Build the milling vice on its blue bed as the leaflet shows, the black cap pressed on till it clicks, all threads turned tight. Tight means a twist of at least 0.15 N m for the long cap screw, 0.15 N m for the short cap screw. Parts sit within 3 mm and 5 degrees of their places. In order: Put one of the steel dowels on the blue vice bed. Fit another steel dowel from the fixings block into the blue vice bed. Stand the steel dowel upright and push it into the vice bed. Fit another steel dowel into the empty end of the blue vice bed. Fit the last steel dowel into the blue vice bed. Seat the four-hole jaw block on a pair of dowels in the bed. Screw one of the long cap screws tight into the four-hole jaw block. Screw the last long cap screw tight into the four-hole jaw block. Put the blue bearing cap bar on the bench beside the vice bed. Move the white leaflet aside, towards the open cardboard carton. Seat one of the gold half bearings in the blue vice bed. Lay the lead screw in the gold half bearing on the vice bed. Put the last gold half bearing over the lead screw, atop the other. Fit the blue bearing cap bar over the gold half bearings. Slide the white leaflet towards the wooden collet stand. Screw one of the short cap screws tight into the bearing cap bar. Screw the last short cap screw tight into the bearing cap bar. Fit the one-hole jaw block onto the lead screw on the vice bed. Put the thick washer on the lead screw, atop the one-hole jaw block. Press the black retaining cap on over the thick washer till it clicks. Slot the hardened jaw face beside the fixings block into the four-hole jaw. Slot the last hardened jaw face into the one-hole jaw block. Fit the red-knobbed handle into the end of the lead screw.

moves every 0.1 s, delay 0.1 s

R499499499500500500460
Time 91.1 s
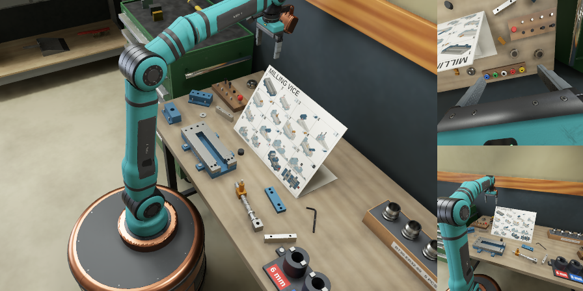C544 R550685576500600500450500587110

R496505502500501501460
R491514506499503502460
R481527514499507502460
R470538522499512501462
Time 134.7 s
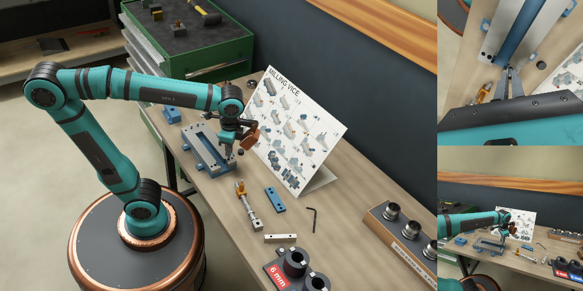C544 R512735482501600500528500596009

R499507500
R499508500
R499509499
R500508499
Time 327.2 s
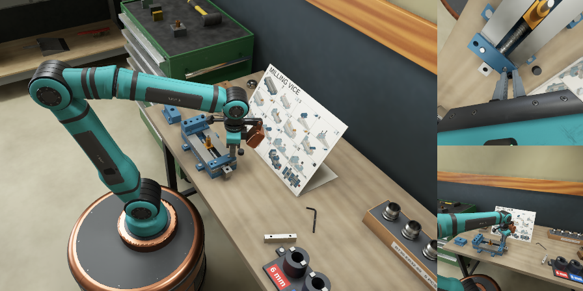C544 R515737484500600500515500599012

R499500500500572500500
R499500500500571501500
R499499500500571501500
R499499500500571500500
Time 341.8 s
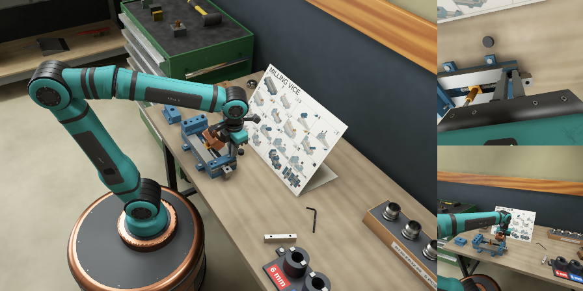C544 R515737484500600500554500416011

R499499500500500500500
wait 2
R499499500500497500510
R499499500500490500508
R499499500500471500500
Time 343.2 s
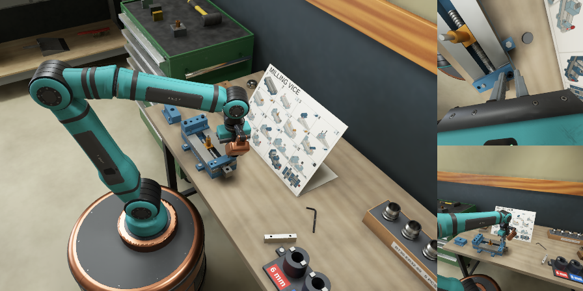C544 R515737484499600500593501536019

R499499500500428500500
R499499499501429500500
R499499499501429500500
R499499499501429500500
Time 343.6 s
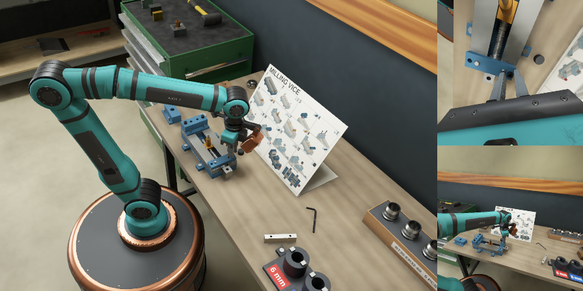C544 R515737484499600500537501593019

R499499499500428500500
R499499499500429500500
R499499500500429500500
R499499500501429500500
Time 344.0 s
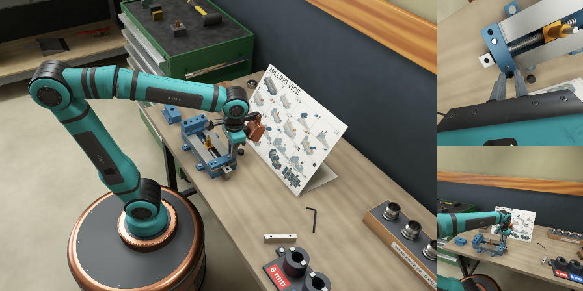C544 R515737484499600499457500590019

R499499500501428500500
R500499499501428500500
R500499499500429500500
R500499499500429500500
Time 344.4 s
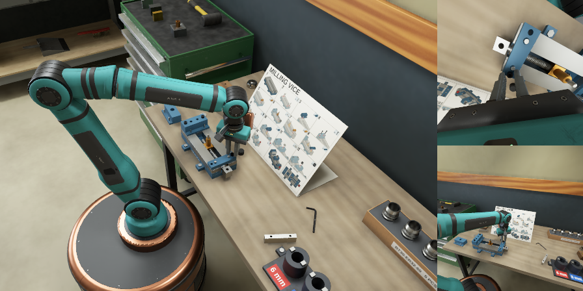C544 R515737484500600500404500529019

R499499500500429500500
R499499500500428500500
R499499500500428500500
R499499500500430500500
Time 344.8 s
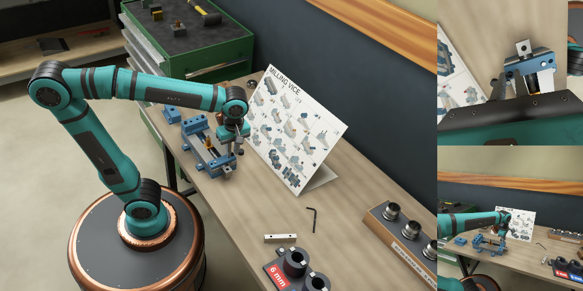C544 R515737484501600499413500450019

R499499499500447500500
hold
R499499499500488500500
hold
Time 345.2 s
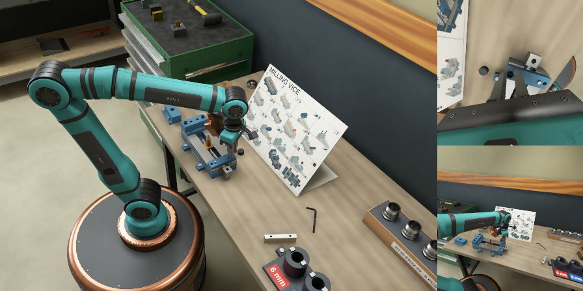C544 R515737484501600500453500412019

hold
hold
R500499500500504500482
R500499500500510500500
R499500500500529500500
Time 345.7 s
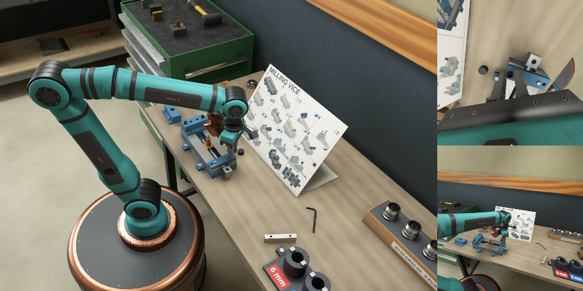C544 R515737484501600500454500411018

R499500500500549500500
R499500500500563500500
R499500500500569500500
R499500500500571500500
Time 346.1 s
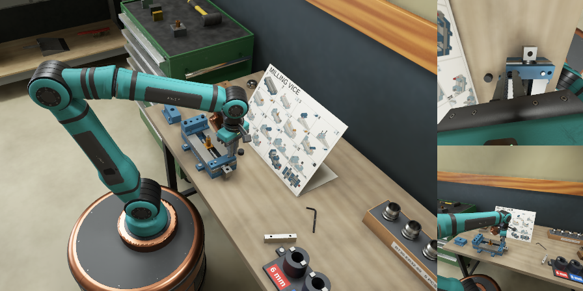C544 R515737484500600499420500440011

R499500499500571500500
R499500499500571500500
R499500499500571499500
R499500500500572499500
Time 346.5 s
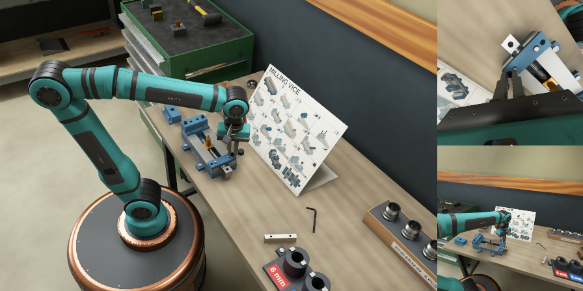C544 R515737484500600499402500518011

R499500500500572499500
R499500500500572500500
R499500500500571500500
R499500500500571500500
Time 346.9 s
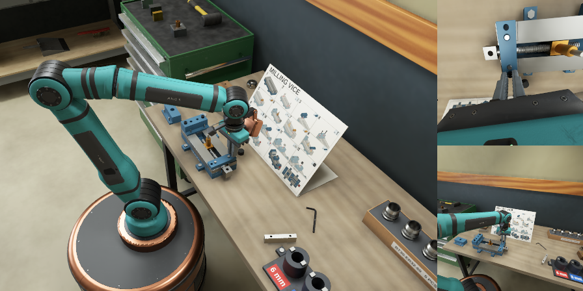C544 R515737484500600500446500584011

R499500500500571500500
R499500500500571500500
R499500500500571500500
R499500500500572500500
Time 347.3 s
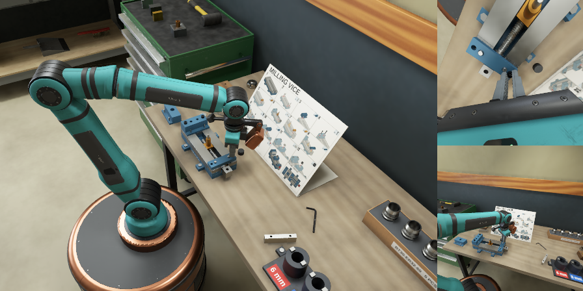C544 R515737484500600500525500597011

R499500500500572500500
R499500500500572500500
R499500500500571500500
R499500500500571500500
